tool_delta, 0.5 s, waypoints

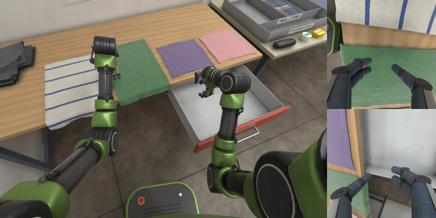R 173 576 479, -14 93 34, 45 37 -81, 44, tips 0 -31 146, 12 30 147, -12 30 147. L -250 583 586, -4 99 10, -38 -11 92, 43, tips 0 31 146, 12 -29 146, -12 -30 147. Base. Head -8 58. Camera 1468, 0 85 53, 100 0 0

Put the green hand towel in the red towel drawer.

R420310576470496493501t500500500i500500500m500500500 L502502522507500500499t500501501i500500500m500500500 B500500500
